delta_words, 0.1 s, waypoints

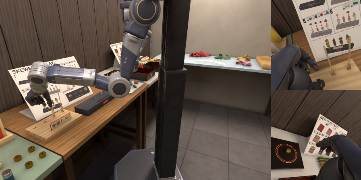R -31 243 1425, -19 94 29, -51 -34 79, 96, tips 15 -12 123, 21 106 124, 4 106 125, -13 107 122, -28 104 102. L -432 372 709, 13 95 29, 92 -1 -39, 12, tips 15 -28 125, 16 -66 125, 6 -44 74, -10 -40 66, -21 -39 59. Base. Camera 497, 0 39 92, 100 1 0

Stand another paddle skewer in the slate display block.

R right 1 tipaway 0t500500500 L left 14 down 31 away 14 tipaway 0 open 1t500500500i500500500m500500500r500499499l499500500 B501500500
